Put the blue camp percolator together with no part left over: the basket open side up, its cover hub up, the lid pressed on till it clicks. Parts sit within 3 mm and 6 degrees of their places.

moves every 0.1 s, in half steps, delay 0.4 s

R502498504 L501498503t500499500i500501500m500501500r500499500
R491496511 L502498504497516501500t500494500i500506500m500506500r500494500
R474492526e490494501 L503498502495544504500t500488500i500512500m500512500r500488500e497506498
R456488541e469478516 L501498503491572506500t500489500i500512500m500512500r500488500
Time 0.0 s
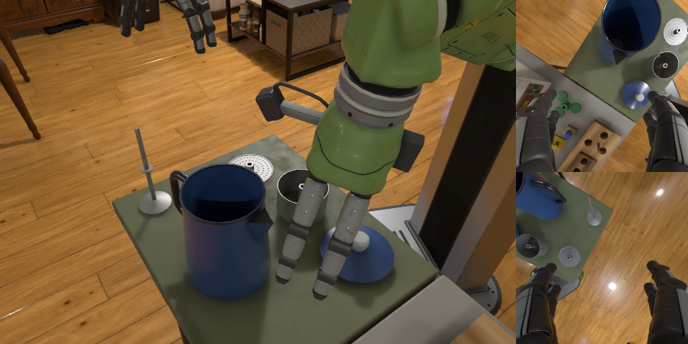C541 R462570416495600492409499542126t518426647i518574647m482574647r482426647e527542455 L519580320487599508537497593126t518574647i518426647m482426647r482574647e580541366

R441486550 L501498503488592509500t500491500i500511500m500511500r500489500
R433482555 L501496503485604509500t500494500i500511500m500511500r500489500
R435484556 L503500502486608508500t500495500i500511500m500511500r500489500
R442484551 L503498502486610508500t500495500i500511500m500511500r500489500
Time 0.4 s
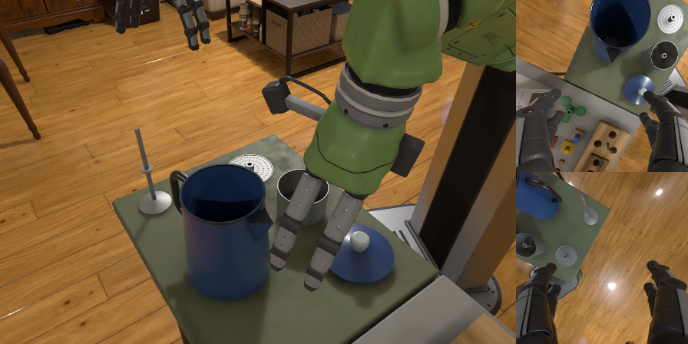C541 R459570420495600492409499542126t518426647i518574647m482574647r482426647e525541456 L519580320487599509556500583114t518565647i518435647m482435647r482565647e580542366

R455486542 L502496501486608510500t500493500i500511500m500511500r500489500
R473490528 L503498502486608510500t500492500i500511500m500511500r500489500
R490494513 L503498502486608508500t500491500i500512500m500512500r500488500
L503498502486608508500t500491500i500512500m500512500r500488500
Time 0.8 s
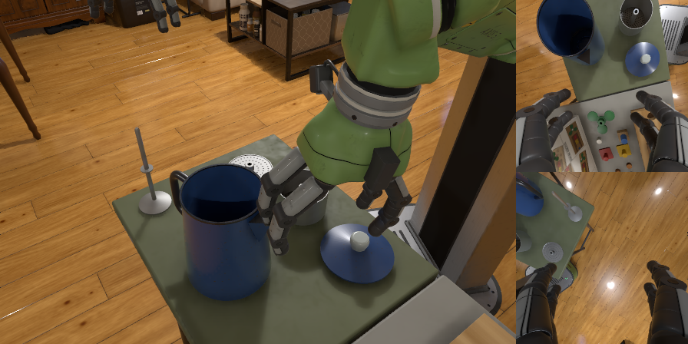C541 R444566431496600492409499542126t518426647i518574647m482574647r482426647e516532460 L519580320488599508597511520092t518557647i518448647m482448647r482552647e581539367

L502498501486608508500t500491500i500512500m500512500r500488500
L501500503485608509500t500492500i500505500m500505500r500495500
L501498503486610510500t500490500i500505500m500505500r500495500
L502498504488610509500t500488500
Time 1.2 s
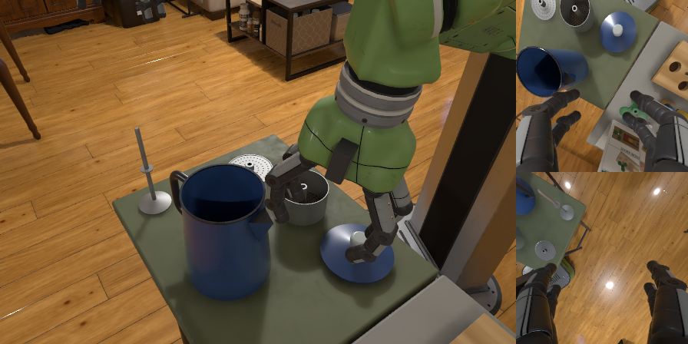C541 R439565435495600492409499542126t518426647i518574647m482574647r482426647e512526463 L519580320487599508580515442069t518547647i518461647m482461647r482539647e581538367

L503498502485608509500t500496499i500509498m500509498r500491498
L502498501485608509500t500487496i500523493m500523493r500477493
L502498501485608509500t500498500i500502500m500502500r500498500
L501498503485608509500t500490498i500508498m500508498r500492498
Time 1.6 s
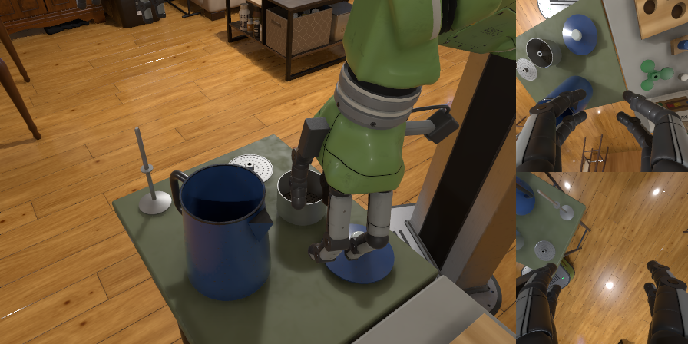C541 R439565435495600492409499542126t518426647i518574647m482574647r482426647e512526463 L519580320487599509512510401050t518535647i518470647m482470647r482530647e581538367

L502498504486610508500t500503502i500488503m500488503r500512503
L502498504486610508500
L503498502486608510500
L503498502486608510500
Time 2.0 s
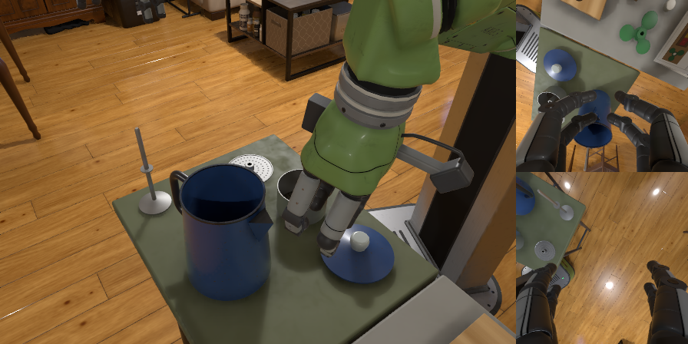C541 R439565435495600492409499542126t518426647i518574647m482574647r482426647e512526463 L519580320487599508437498423028t518526645i518482644m482482644r482518644e581538367

L502496501485608509500
L493488507489582507500
L481478516492540505500
L463474529489516507500
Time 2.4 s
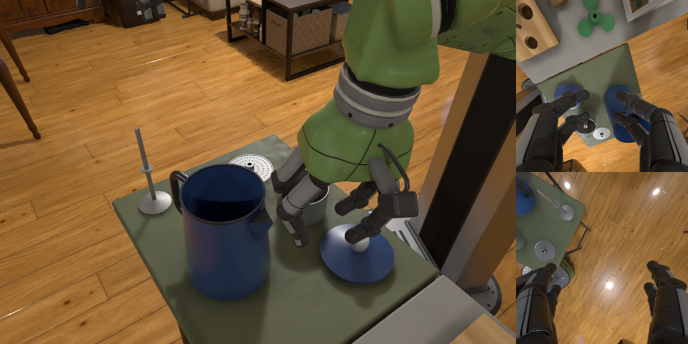C541 R439565435495600492409499542126t518426647i518574647m482574647r482426647e512526463 L519580320487599508401488493038t518528647i518473646m482473646r482527646e581538367

L449478541484514511500
L433482550482516514500
L423484556482516514500
L425486564479516515500
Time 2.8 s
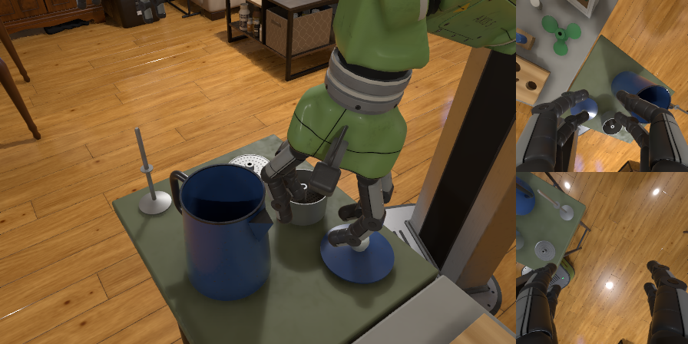C541 R439565435495600492409499542126t518426647i518574647m482574647r482426647e512526463 L516577322486599507410485541039t518528647i518473646m482473646r482527646e580537367

L435486575478516517500
L465486582478518517500
L504484588478520517500
L539486588478520517500
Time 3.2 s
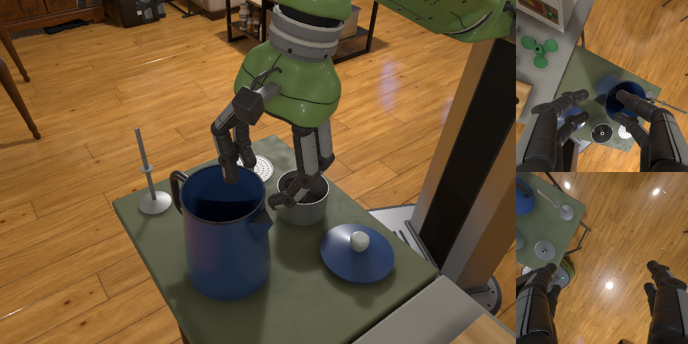C541 R439565435495600492409499542126t518426647i518574647m482574647r482426647e512526463 L500574332478597495417484554039t518528647i518473646m482473646r482527646e577540372

L562488581481516516500
L572494578483516513500
L573498576482516510500
L565518566481516512500
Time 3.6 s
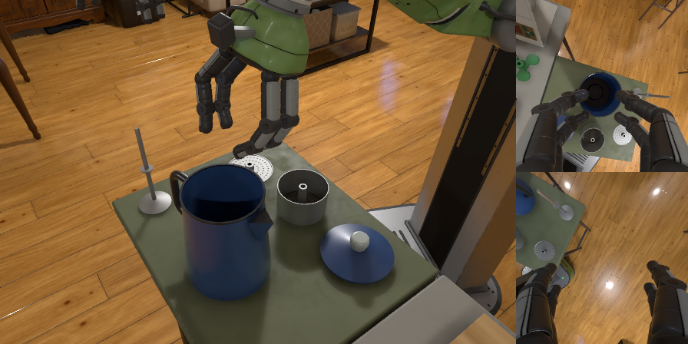C541 R438565435495600492409499542126t518426647i518574647m482574647r482426647e512526463 L495571350464592483428484567039t518528647i518473646m482473646r482527646e581546382

L554546553480518513500
L541574540480518513500
L530590528480518513500
L520600517481516512500
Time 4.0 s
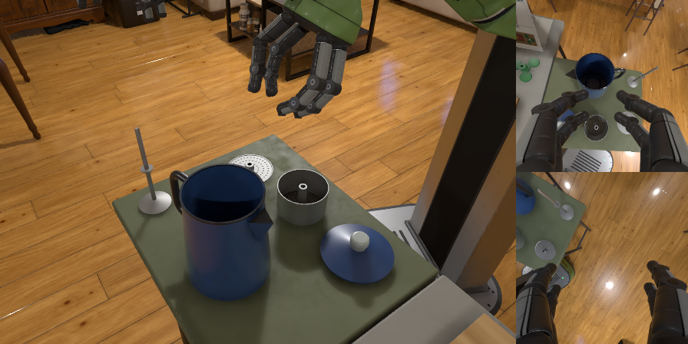C541 R439565435495600492409499542126t518426647i518574647m482574647r482426647e512526463 L509569366452584475438488577039t518528647i518473646m482473646r482527646e603553391

L513600510484514511500
L508586505486512510500
L505564503490510508500
L503538502494506506500
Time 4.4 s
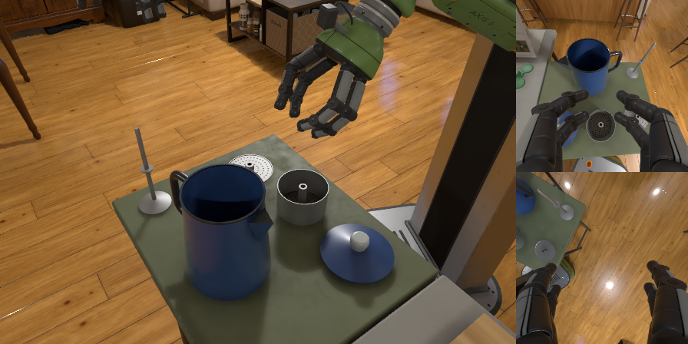C541 R439565435495600492409499542126t518426647i518574647m482574647r482426647e512526463 L517585373440574470450495586039t518528647i518473646m482473646r482527646e625562391

L502518501
hold
hold
hold
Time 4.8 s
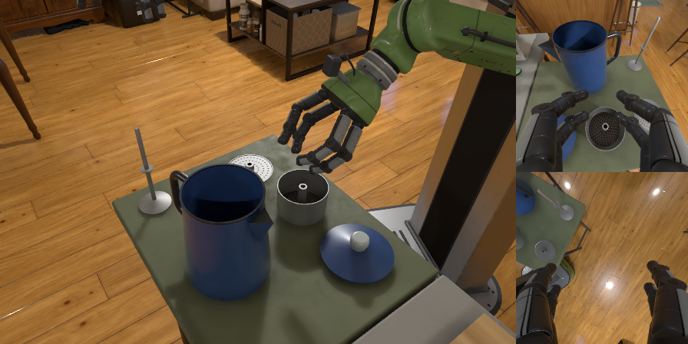C541 R439565435495600492409499542126t518426647i518574647m482574647r482426647e512526463 L518601374433568468457500590039t518528647i518473646m482473646r482527646e636566389

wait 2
R506498501 L504498500
hold
Le491540499
R503498502
hold
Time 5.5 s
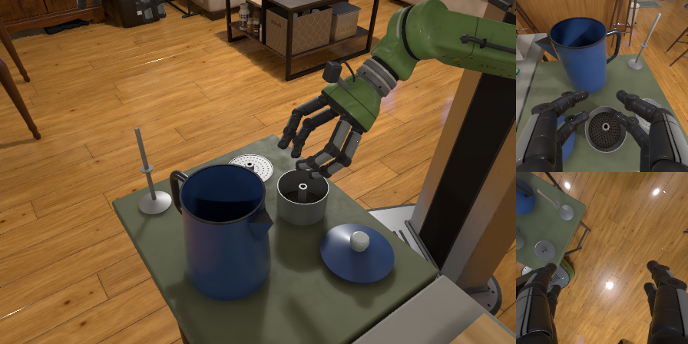C541 R439565435495600492409499542126t518426647i518574647m482574647r482426647e512526463 L518603374433567468457500590039t518528647i518473646m482473646r482527646e637566389

L501504503t500496500i500503500m500503500r500497500
L502524508t500495500i500504500m500504500r500496500
Re500496500 L504546512t500495500i500504500m500504500r500496500e500522493
L505562515t500495500i500504500m500504500r500496500
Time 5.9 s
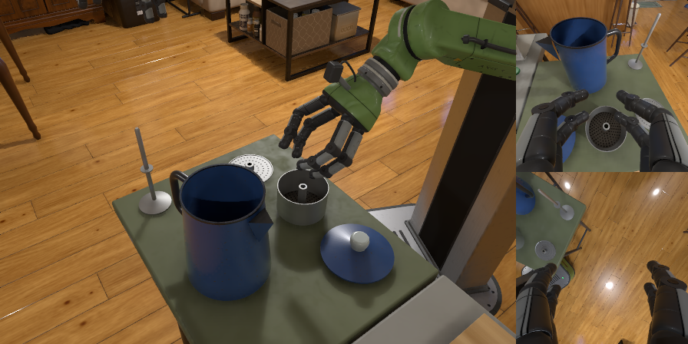C541 R439565435495600492409499542126t518426647i518574647m482574647r482426647e512527463 L518602374433567468457500590039t518528647i518473646m482473646r482527646e637568389

L505564515t500495500i500504500m500504500r500496500
L504552509t500495500i500504500m500504500r500496500
L504534505t500495500i500504500m500504500r500496500
L503516502t500495500i500504500m500504500r500496500
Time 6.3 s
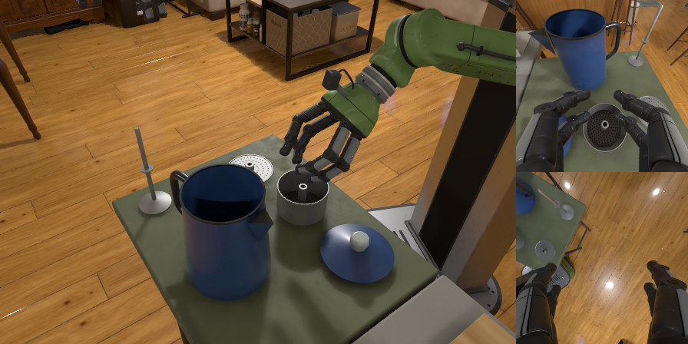C541 R439565435495600492409499542126t518426647i518574647m482574647r482426647e512527463 L518608376433567468457500590032t518523647i518476646m482476646r482524646e637570388

Lt500495500i500504500m500504500r500496500
L502502501t500495500i500504501m500504501r500496501
Lt500495500i500504501m500504501r500496501
Lt500495500i500505500m500505500r500496500
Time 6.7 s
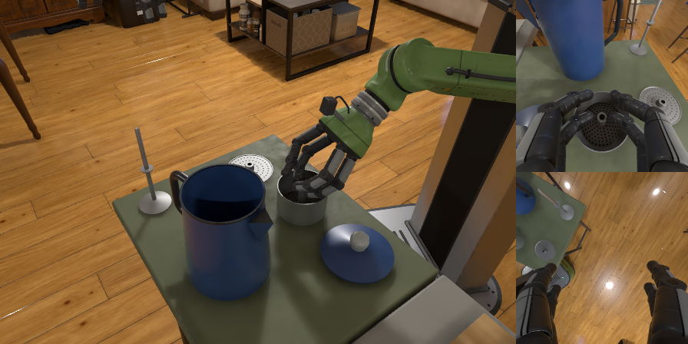C541 R439565435495600492409499542126t518426647i518574647m482574647r482426647e512526463 L518619377433567468457500590021t518517647i518480646m482480646r482520646e637572387

Lt500495500i500506500m500506500r500494500
Lt500495500i500506500m500501500r500499500
Lt500496500i500506500m500501499r500499499
Li500506500
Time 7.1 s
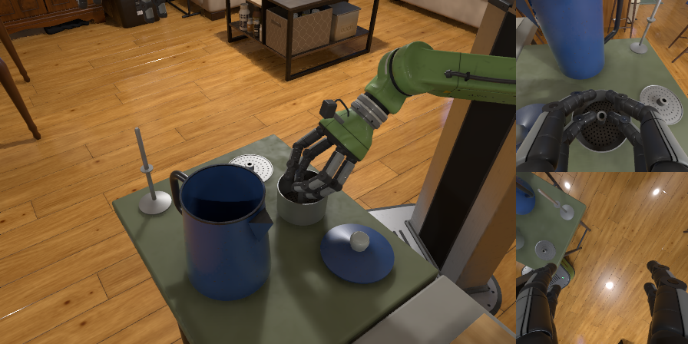C541 R439565435495600492409499542126t518426647i518574647m482574647r482426647e512526463 L518620378433567468457500590011t518511647i518484647m482485647r482515647e637572387

Lt500498499i500504498m500507498r500493498
Lt500493496i500510494m500514495r500486495
L502494501t500496497i500506496m500510497r500490497
L500474500t500497499i500504498m500508498r500493498
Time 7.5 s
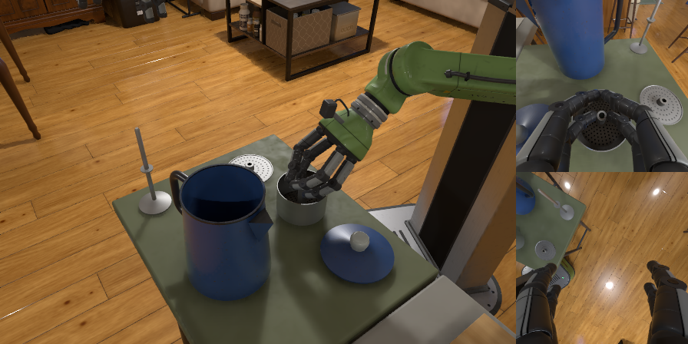C541 R439565435495600492409499542126t518426647i518574647m482574647r482426647e512526463 L518620378433567468457500590000t518505647i518491647m482486648r482515648e637572387

L494450501500498500500t500498499r500493498
L476430501m500508497
L454420502500498500500
L434420504500496500500
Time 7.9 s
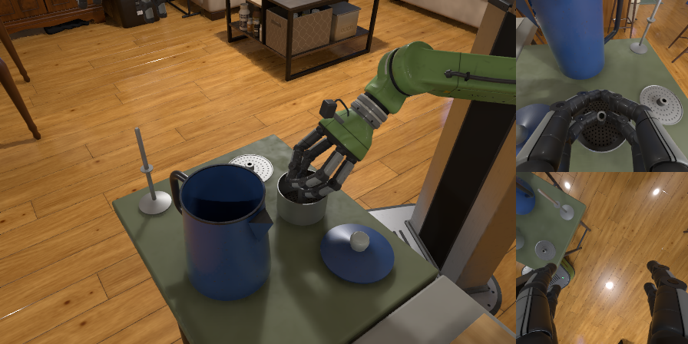C541 R439565435495600492409499542126t518426647i518574647m482574647r482426647e512526463 L518619378433567468457500590000t518504646i518492646m482487647r482513647e637572387

L421426505500494500500i500504498
L415434504500494500500
L412438504500494500500t500498499
L412440504
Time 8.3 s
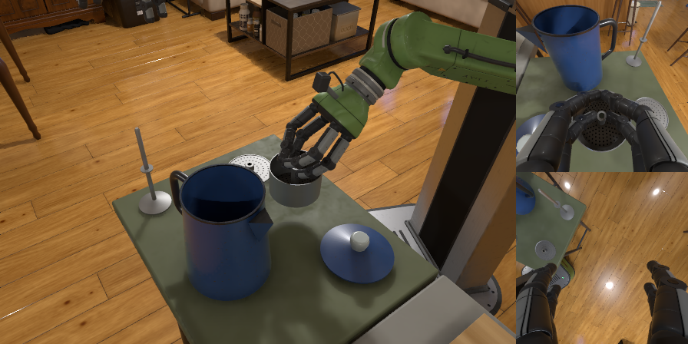C541 R439565435495600492409499542126t518426647i518574647m482574647r482426647e512526463 L513606378433567468456500590000t518505646i518492646m482487648r482513647e631572388

L412442504500496500500
L411444503500494500500
L408444504
R503498502 L408448504500496500500
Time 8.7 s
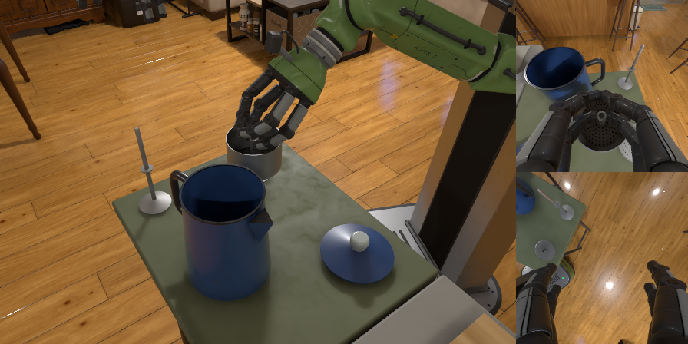C541 R439565435495600492409499542126t518426647i518574647m482574647r482426647e512526463 L495592378435567465452500588000t518505646i518492646m482487647r482513647e609573391

L408452504499494502500
L407458506499494502500
L414470505
L444496503
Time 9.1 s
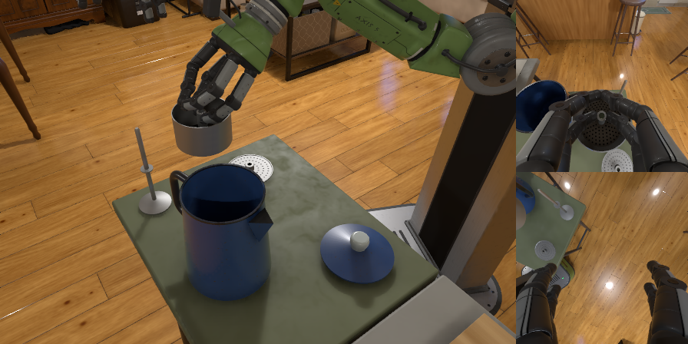C541 R439565435495600492409499542126t518426647i518574647m482574647r482426647e512527463 L475580379436567462449500586000t518505646i518492646m482487647r482513647e586568394

L474520500501500503500
L493520500
L502508501
Li500503498
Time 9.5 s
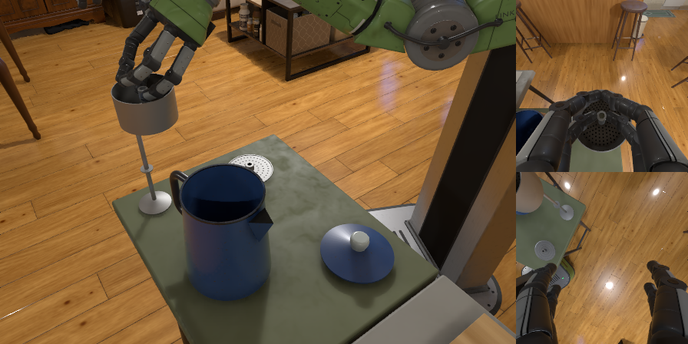C541 R439565435495600492409499542126t518426647i518574647m482574647r482426647e512527463 L455572380438567459446501584000t518505646i518492646m482487647r482513647e565559397

L502502501500500500500
Li500503499
hold
hold
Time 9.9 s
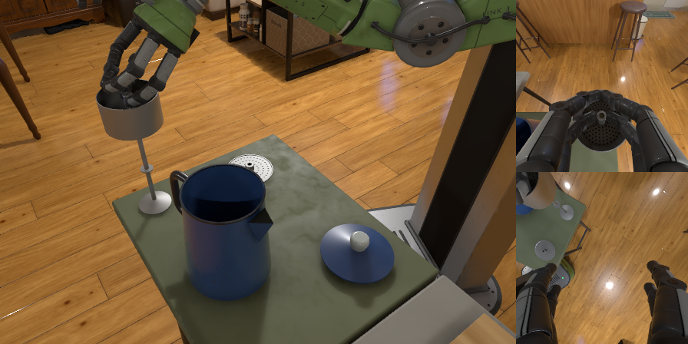C541 R439565435495600492409499542126t518426647i518574647m482574647r482426647e512527463 L451575380438567459446500584000t518505646i518492646m482487647r482513647e563559397

hold
L504500500
L505504503
L503508502
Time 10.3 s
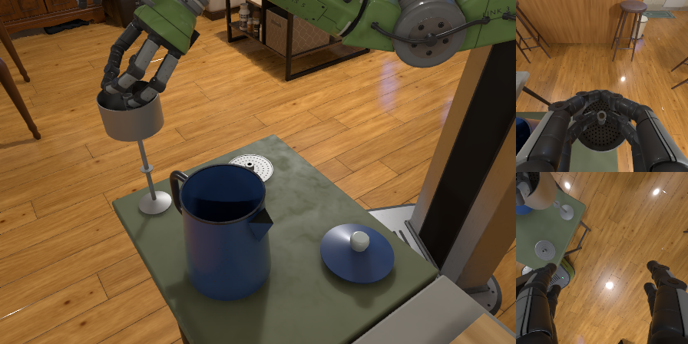C541 R439565435495600492409499542126t518426647i518574647m482574647r482426647e512527463 L451575380438567459446500584000t518505646i518492646m482487647r482513647e563559397

L502510501i500504498
L503510499
L504508500
L504504500
L502502501
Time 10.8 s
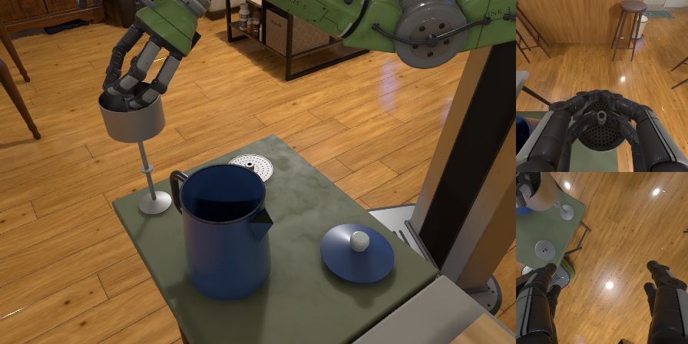C541 R439565435495600492409499542126t518426647i518574647m482574647r482426647e512527463 L451576380438567459446500584000t518505646i518492646m482487647r482513647e563559397

hold
hold
hold
L503518499
